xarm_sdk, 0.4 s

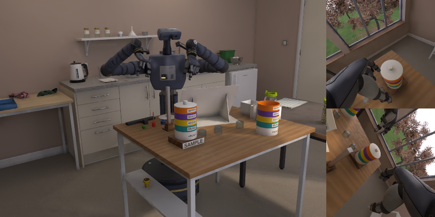R 543 -154 390, 26 -23 -94, 66 75 0, 72, tips 15 4 125, 24 91 125, 6 91 125, -10 41 66, -21 39 60. L 628 123 380, 9 -34 -94, -92 -38 5, 49, tips 15 -3 127, 15 -90 125, 6 -44 75, -10 -40 66, -21 -39 60. Base. Camera 2340 29 654, -96 -3 -26, -2 100 -4
right.set_servo_cartesian([543.0, -153.9, 390.0, -179.9, 20.2, 138.4])
right.set_gripper_position(635)
right.move_thumb(14.9, 4.3, 124.5)
right.move_index(23.5, 90.8, 125.3)
right.move_middle(6.1, 91.3, 125.2)
right.move_ring(-9.7, 40.5, 65.7)
right.move_little(-21.4, 39.0, 59.7)
left.set_servo_cartesian([627.9, 123.3, 380.3, 176.9, -20.1, -66.7])
left.set_gripper_position(434)
left.move_thumb(14.9, -2.6, 126.7)
left.move_index(14.9, -89.6, 125.2)
left.move_middle(5.9, -43.6, 74.7)
left.move_ring(-9.6, -40.4, 66.2)
left.move_little(-20.9, -39.1, 59.7)
base.move(0.0, 0.0, 0.0)

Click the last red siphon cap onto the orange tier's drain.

right.set_servo_cartesian([500.7, -134.1, 323.4, -179.6, 19.3, 155.7])
right.set_gripper_position(481)
right.move_thumb(14.8, 14.1, 124.4)
right.move_index(23.5, 81.0, 125.3)
right.move_middle(6.1, 81.6, 125.3)
right.move_ring(-9.8, 40.6, 65.0)
right.move_little(-21.1, 39.1, 59.0)
left.set_servo_cartesian([574.0, 211.8, 375.9, 172.6, -19.6, -57.7])
left.set_gripper_position(270)
left.move_thumb(15.0, -13.4, 124.4)
left.move_index(14.9, -72.8, 125.3)
left.move_middle(6.0, -43.8, 74.8)
left.move_ring(-9.6, -40.6, 66.2)
left.move_little(-20.5, -38.8, 60.2)
